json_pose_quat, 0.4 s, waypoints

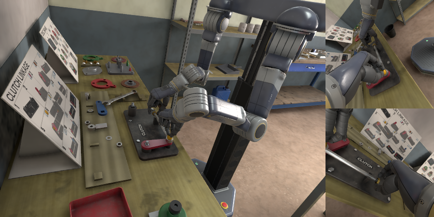R 434 -2 46, 21 0 -98, 98 -2 21, 14, tips 15 27 125, 15 67 125, 7 43 74, -10 40 66, -21 39 59. L 434 183 71, 1 -2 -100, 2 100 -2, 0, tips 15 -41 123, 24 -55 126, 6 -54 122, -10 -41 60, -22 -41 54. Base. Camera 743 694 527, -38 -77 -51, -92 36 15
{"right": {"position": [0.434, -0.002, 0.046], "rotation": [0.073, 0.711, 0.695, 0.075], "gripper": 0.014, "thumb": [0.015, 0.027, 0.125], "index": [0.015, 0.067, 0.125], "middle": [0.007, 0.043, 0.074], "ring": [-0.010, 0.040, 0.066], "little": [-0.021, 0.039, 0.059]}, "left": {"position": [0.434, 0.183, 0.071], "rotation": [0.003, 0.010, 1.000, -0.012], "gripper": 0.000, "thumb": [0.015, -0.041, 0.123], "index": [0.024, -0.055, 0.126], "middle": [0.006, -0.054, 0.122], "ring": [-0.010, -0.041, 0.060], "little": [-0.022, -0.041, 0.054]}, "base": [0.000, 0.000, 0.000]}

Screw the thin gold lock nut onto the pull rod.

{"right": {"position": [0.433, -0.001, 0.045], "rotation": [0.135, 0.702, 0.686, 0.135], "gripper": 0.013, "index": [0.015, 0.067, 0.126], "ring": [-0.010, 0.040, 0.065], "little": [-0.022, 0.039, 0.060]}, "left": {"position": [0.434, 0.185, 0.063], "rotation": [0.004, 0.005, 1.000, -0.013], "thumb": [0.016, -0.044, 0.122], "index": [0.023, -0.051, 0.124], "middle": [0.006, -0.056, 0.125], "little": [-0.021, -0.041, 0.054]}, "base": [0.000, 0.000, 0.001]}
